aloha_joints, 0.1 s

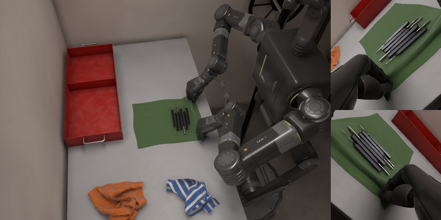R joints 21 69 -64 140 8 -65 70, 289 -217 15, 2 0 -100, 99 17 2, 0, tips 13 48 124, 22 49 125, 3 47 125, -13 47 122, -27 49 109. L joints 69 17 -112 126 19 -91 106, 295 -15 15, 3 0 -100, -98 21 -3, 0, tips 14 -45 124, 21 -51 126, 5 -46 125, -13 -47 122, -28 -49 109. Torso joints 359. Base. Camera 622 759 1234, -12 -61 -79, -98 18 0
[1.197, 0.291, -1.953, 2.192, 0.332, -1.592, 1.850, 0.00, 0.014, -0.045, 0.124, 0.021, -0.051, 0.126, 0.005, -0.046, 0.125, -0.013, -0.047, 0.122, -0.028, -0.049, 0.109, 0.360, 1.198, -1.124, 2.449, 0.143, -1.141, 1.230, 0.00, 0.013, 0.048, 0.124, 0.022, 0.049, 0.125, 0.003, 0.047, 0.125, -0.013, 0.047, 0.122, -0.027, 0.049, 0.109, 0.359, 0.000, 0.000, 0.000]

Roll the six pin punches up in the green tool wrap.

[1.195, 0.291, -1.956, 2.190, 0.330, -1.590, 1.850, 0.00, 0.021, -0.083, 0.100, 0.018, -0.025, 0.113, 0.005, -0.036, 0.119, -0.012, -0.048, 0.122, -0.028, -0.049, 0.109, 0.359, 1.197, -1.125, 2.445, 0.140, -1.137, 1.230, 0.00, 0.021, 0.088, 0.100, 0.018, 0.025, 0.112, 0.006, 0.035, 0.118, -0.013, 0.047, 0.122, -0.027, 0.049, 0.109, 0.359, 0.000, 0.000, 0.000]
